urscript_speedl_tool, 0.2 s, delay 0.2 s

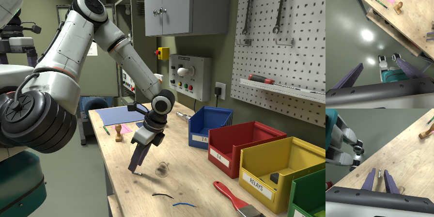R -96 400 651, -38 91 18, 43 0 90, 32. L -486 148 734, 0 100 0, 93 0 -37, 128. Camera 442, 0 29 96, 100 1 0

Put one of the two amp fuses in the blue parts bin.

speedl(in_tool([-0.027, 0.007, 0.049, 0.02, -0.04, 0.00]), a=5) # right
rq_move(191) # right
speedl(in_tool([0.000, 0.000, 0.000, 0.00, 0.00, 0.00]), a=5) # left
rq_move(0) # left
